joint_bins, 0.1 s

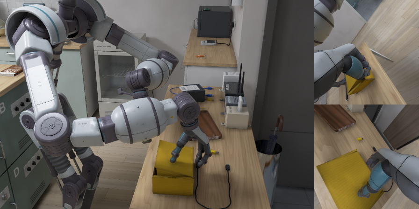R joints 64 43 -47 92 65 -83 -6, 705 -249 96, -29 -19 -94, 70 63 -34, 99, tips 21 -2 153, 30 118 155, 6 117 154. L joints 76 19 -81 116 42 -74 4, 510 -183 118, 28 17 -95, -14 98 14, 0, tips 20 -50 153, 30 -65 155, 6 -63 154. Torso joints 515. Base. Camera 931 -1297 820, -29 86 -42, 95 31 0

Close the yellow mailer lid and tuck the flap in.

122 131 132 131 130 138 125 212 128 128 128 128 128 128 128 128 128 130 135 124 134 130 124 121 28 128 133 128 128 123 128 128 124 128 129 128 128 128
